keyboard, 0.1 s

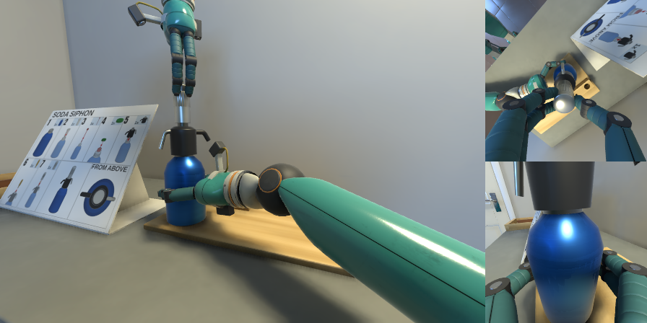R -126 118 407, -77 17 61, 62 -1 78, 69, tips 0 -44 145, 12 42 146, -12 43 146. L -122 -85 406, -1 100 0, -42 0 91, 20, tips 0 18 144, 12 -19 146, -12 -19 146. Base. Head 23 8. Camera 197, 0 15 99, 100 0 0

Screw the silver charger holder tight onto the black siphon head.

R> x15 L> d1 e12 x15
